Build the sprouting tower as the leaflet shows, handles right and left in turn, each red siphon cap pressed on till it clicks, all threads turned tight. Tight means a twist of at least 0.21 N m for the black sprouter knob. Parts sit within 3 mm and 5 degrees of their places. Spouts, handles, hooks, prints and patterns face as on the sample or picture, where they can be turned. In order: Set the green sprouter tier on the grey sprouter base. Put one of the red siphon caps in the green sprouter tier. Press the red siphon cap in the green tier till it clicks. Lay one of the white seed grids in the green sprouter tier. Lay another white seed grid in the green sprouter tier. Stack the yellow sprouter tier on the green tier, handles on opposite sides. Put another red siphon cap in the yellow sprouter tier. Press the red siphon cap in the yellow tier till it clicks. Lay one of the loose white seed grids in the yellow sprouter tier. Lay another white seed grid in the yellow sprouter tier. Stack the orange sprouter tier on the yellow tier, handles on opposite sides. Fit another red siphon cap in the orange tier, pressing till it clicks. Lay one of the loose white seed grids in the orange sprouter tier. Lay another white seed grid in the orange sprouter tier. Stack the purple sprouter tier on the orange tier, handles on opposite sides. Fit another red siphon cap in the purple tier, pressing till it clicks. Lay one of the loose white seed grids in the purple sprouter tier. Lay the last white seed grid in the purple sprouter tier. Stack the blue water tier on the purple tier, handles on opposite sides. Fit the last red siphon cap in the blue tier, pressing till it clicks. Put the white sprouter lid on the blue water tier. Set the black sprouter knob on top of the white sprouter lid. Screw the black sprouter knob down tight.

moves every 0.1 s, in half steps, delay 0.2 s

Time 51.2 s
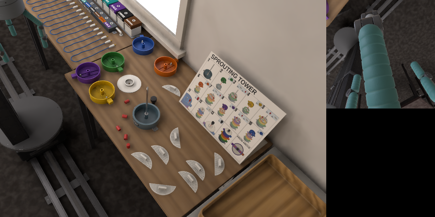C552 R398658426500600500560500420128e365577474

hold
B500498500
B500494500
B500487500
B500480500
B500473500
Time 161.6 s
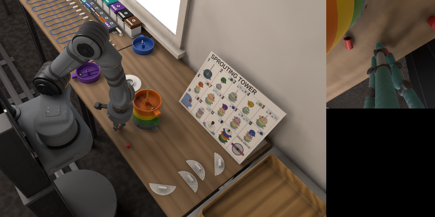C552 R470763422488598517556521420020e458636415

R546432486500498502500
R568430480
R584434476500498502500
R590436474
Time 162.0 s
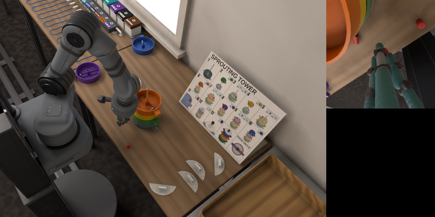C552 R477749421488598517556521420020e452629417

R592440478502498500500
R596442484502496498500
R596450500
R594462522500498500500
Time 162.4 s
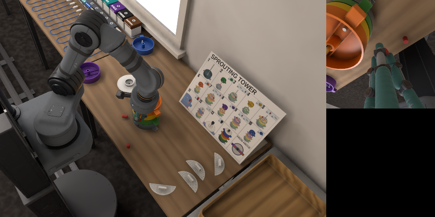C552 R496736416487598517557521421020e458628417

R572482536
R540506540
R512516530
hold
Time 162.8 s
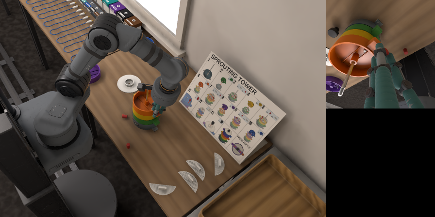C552 R513729420486598516558521422020e469631417

hold
hold
R496506506500498500500
R492508512
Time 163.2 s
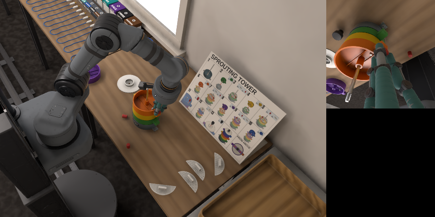C552 R513731423487598517558521422020e470632419

R492506512
R494502508
R494498506498500498500
R494494508496500496500
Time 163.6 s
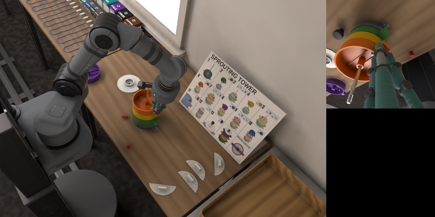C552 R512732425487598516559521422020e470632420

R492492512496500496500
R492492512496500496500
R492496512494500498507
R492498512494500496500
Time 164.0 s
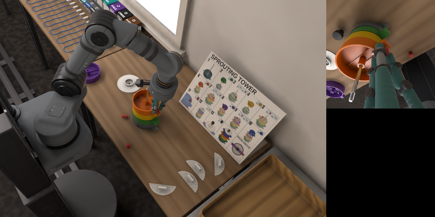C552 R511731425491599513560516421020e466631421

R490500514496500496500
R490502514496500496500
R492504514494500498500
R492506512494500498500
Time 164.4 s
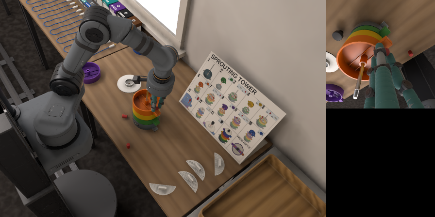C552 R510730427494599508560510421020e462629423

R494508512496500496500
R494510510496498496500
hold
hold
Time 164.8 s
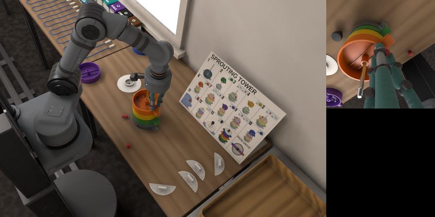C552 R509730429498600504560504420020e459628426

hold
hold
R498508506
R496508506
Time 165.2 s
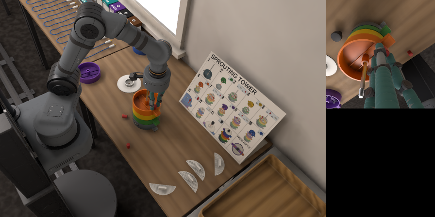C552 R509730429498600503561503420020e458628426

R496506506
hold
hold
R498500502500498500490
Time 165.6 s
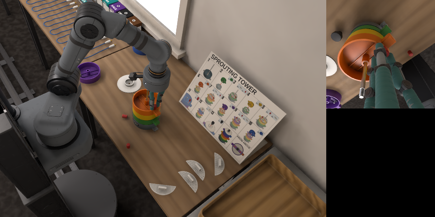C552 R508730429498600502561503421020e457628426

R498494502500494498500
R498492502498482496500
R494496504496470494500
R492502508494466494500
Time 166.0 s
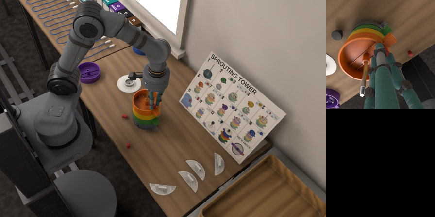C552 R508729430499600502563502423019e457628426

R490504510492464494500
R490506510494464494500e476506510
R492510508494468494500e480508508
R494516504496482496500e494504504
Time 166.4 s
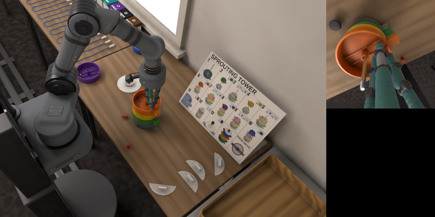C552 R506730431504600498581496442019e453627428

R500518502
R502516500
R500512498
R500512498500500500500
